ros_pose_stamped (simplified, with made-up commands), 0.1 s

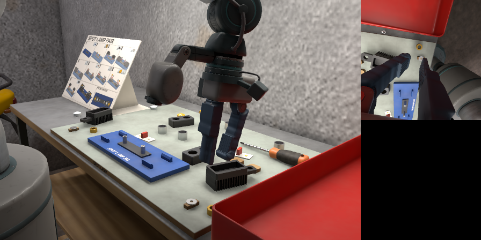R 357 -302 118, -19 1 -98, -96 20 18, 25. Base. Camera -63 -675 362, 65 70 -30, 73 -68 0
pose: {position: {x: 0.3567, y: -0.3022, z: 0.1179}, orientation: {x: 0.631, y: -0.770, z: -0.062, w: 0.071}}
gripper: {position: 0.0254}
base: {forward: 0.0000, left: 0.0000, turn_left: 0.000}

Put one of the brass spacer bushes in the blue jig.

pose: {position: {x: 0.3384, y: -0.3210, z: 0.0774}, orientation: {x: 0.676, y: -0.730, z: -0.072, w: 0.072}}
base: {forward: 0.0000, left: 0.0002, turn_left: 0.000}
